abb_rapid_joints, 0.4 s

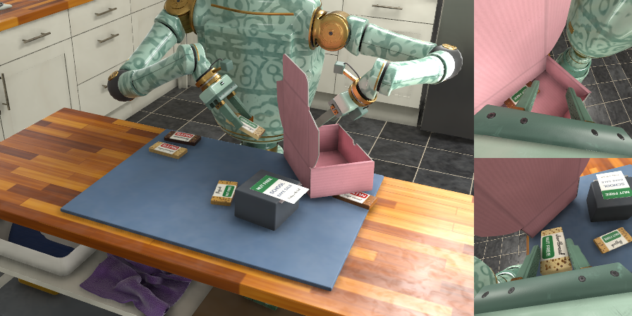R joints 63 18 -58 118 -137 88 -31, 389 84 141, 1 72 -70, 100 -1 1, 50. L joints 16 82 -4 120 -86 106 -115, 321 295 153, -24 -64 -73, -92 38 -4, 52. Torso joints 299. Base. Camera 1703 591 774, -82 -33 -47, -38 93 1
T_ROB_R: MoveAbsJ [63.0,18.3,-58.3,118.2,-136.8,88.5,-31.2], vmax, fine, tool0;
T_ROB_R: g_MoveTo 49.6;
T_ROB_L: MoveAbsJ [15.5,82.3,-4.4,120.3,-86.4,105.5,-114.5], vmax, fine, tool0;
T_ROB_L: g_MoveTo 52.3;
Set_torso [299.1];
Set_base [0.0,0.0,0.0];

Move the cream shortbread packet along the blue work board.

T_ROB_R: MoveAbsJ [63.0,18.3,-58.3,118.2,-136.7,88.5,-31.2], vmax, fine, tool0;
T_ROB_R: g_MoveTo 46.8;
T_ROB_L: MoveAbsJ [39.3,80.3,-25.3,116.3,-107.6,136.0,-150.2], vmax, fine, tool0;
T_ROB_L: g_MoveTo 44.4;
